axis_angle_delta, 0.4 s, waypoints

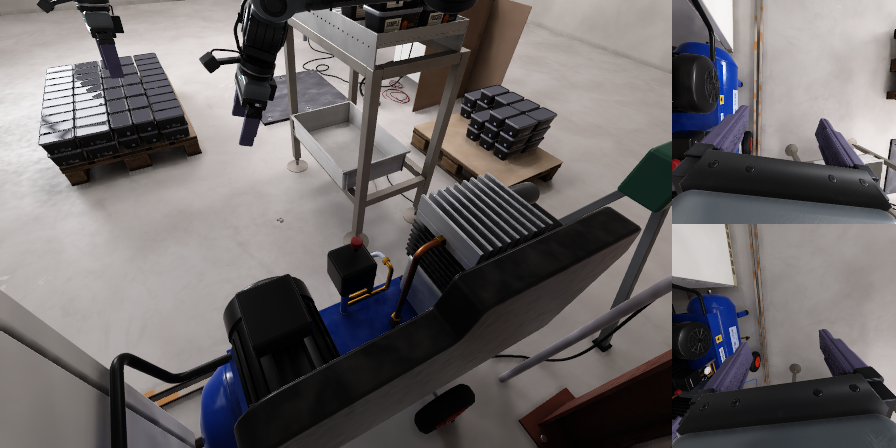R 245 -389 1023, 18 0 -98, -70 -70 -13, 94. L 384 -2 989, 5 -36 -93, -87 -47 14, 94. Base. Camera 992 298 1367, -68 -9 -73, -16 99 3

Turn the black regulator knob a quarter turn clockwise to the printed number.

right position: 0.0 0.0 0.0
left position: -2.7 11.2 -1.6; rotation: 0.07 -0.09 0.99 25.0; gripper: 5.8
base: 0.0 0.0 0.0
